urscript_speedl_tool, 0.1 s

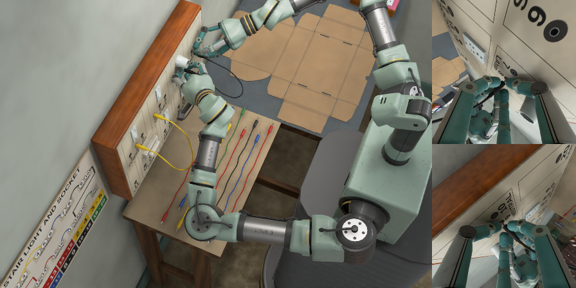R -54 1306 1058, -89 35 -27, 40 35 -84, 12, tips 0 -14 145, 14 8 145, -11 7 144. L -89 1306 979, -38 37 85, -91 -33 -26, 13, tips 0 12 145, 14 -8 146, -14 -8 145. Base. Camera 1660, 0 87 49, 100 0 0

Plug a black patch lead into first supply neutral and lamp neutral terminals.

speedl(in_tool([0.000, 0.000, 0.000, 0.00, 0.00, 0.00]), a=5) # right
rq_move(227) # right
set_thumb([0.000, 0.000, 0.000]) # right
set_index([0.000, 0.000, 0.000]) # right
set_middle([0.000, 0.000, 0.000]) # right
speedl(in_tool([0.000, 0.000, 0.000, 0.00, 0.00, 0.00]), a=5) # left
rq_move(226) # left
set_thumb([0.000, 0.000, 0.000]) # left
set_index([0.000, 0.000, 0.000]) # left
set_middle([0.000, 0.000, 0.000]) # left
set_base([0.000, 0.000, 0.00])
